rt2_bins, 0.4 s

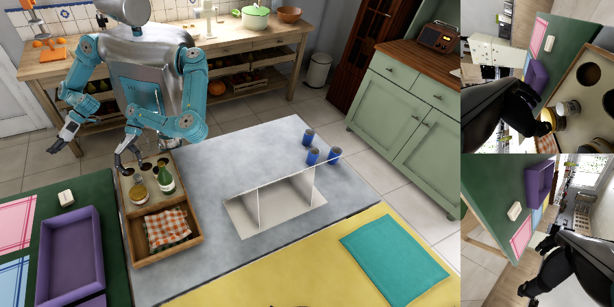R 418 -280 171, 35 -76 -55, 91 42 0, 78, tips 15 0 125, 22 93 126, 4 94 126. L 411 86 141, 34 46 -82, -81 59 0, 45, tips 15 -17 124, 21 -77 125, 4 -77 125. Base. Camera 920 658 928, -66 -20 -73, -30 95 2

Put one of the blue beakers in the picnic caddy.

0 128 128 128 128 128 128 48 128 128 128 128 128 128 128 128 128 127 128 132 127 129 75 135 128 128 128 128 128 128 128 128 128 128 128 128
